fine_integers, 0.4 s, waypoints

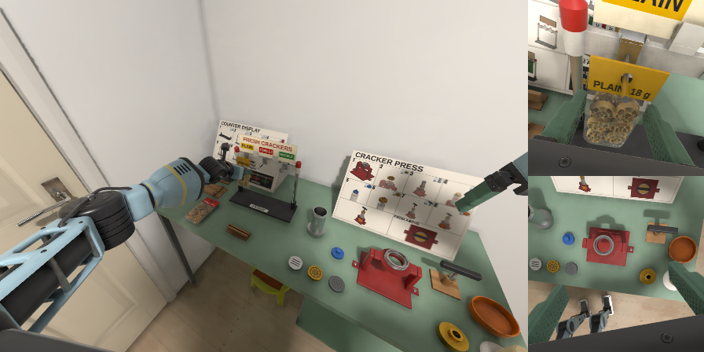R 431 -363 394, 30 -1 -95, 0 -100 1, 110. L 775 218 183, 82 -24 -51, -29 -96 -1, 63. Base. Camera 127 14 637, 80 13 -59, 17 -99 0
43060,-36335,39426,30948,-49,4827,11000,77531,21772,18295,25903,-3943,14766,6271,0,0,0

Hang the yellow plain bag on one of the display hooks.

43049,-36326,39426,30948,-49,4827,11000,77732,21718,18125,25771,-3950,15001,8971,2,4,0
